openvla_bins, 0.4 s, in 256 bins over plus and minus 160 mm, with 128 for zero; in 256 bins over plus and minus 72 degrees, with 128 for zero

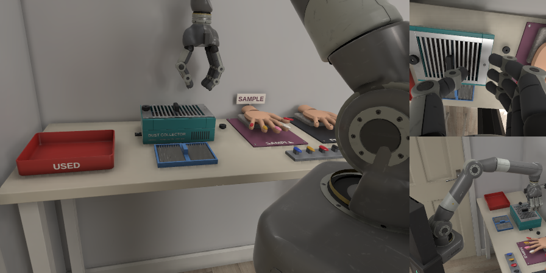R -19 -179 917, -5 93 37, 95 -6 29, 36, tips 0 -31 176, 30 28 178, 0 28 178, -30 28 178. Base. Camera 347, 6 -93 -37

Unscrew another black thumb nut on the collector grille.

76 127 108 124 195 155 61 128 128 128 128 128 128 128 128 128 128 128 128 128 128 128
